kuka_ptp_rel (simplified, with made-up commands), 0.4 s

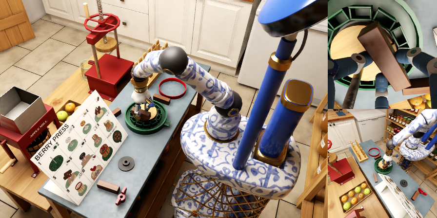R joints -40 40 -48 117 44 42 -69, 469 8 111, 1 -1 -100, 84 55 0, 31, tips 0 -22 146, 23 13 147, -19 10 145. Torso joints 580. Base. Camera -25 831 1164, 28 -62 -74, -91 -42 1

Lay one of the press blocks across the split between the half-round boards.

PTP_REL {A1 6.31, A2 1.31, A3 3.14, A4 -0.61, A5 1.68, A6 -0.36, A7 -5.81}
GRIP(15.9)
